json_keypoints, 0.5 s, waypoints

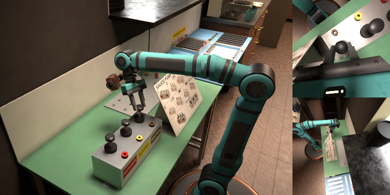R 459 91 1009, -42 14 -90, 33 94 0, 38. Base. Camera -27 892 1666, 41 -73 -54, -86 -51 3
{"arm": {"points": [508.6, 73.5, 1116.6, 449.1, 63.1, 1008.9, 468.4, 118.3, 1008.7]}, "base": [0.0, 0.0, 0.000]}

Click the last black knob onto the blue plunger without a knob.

{"arm": {"points": [508.6, 73.8, 1143.2, 455.5, 81.4, 1035.4, 462.1, 100.5, 1035.4]}, "base": [0.0, 0.1, 0.000]}
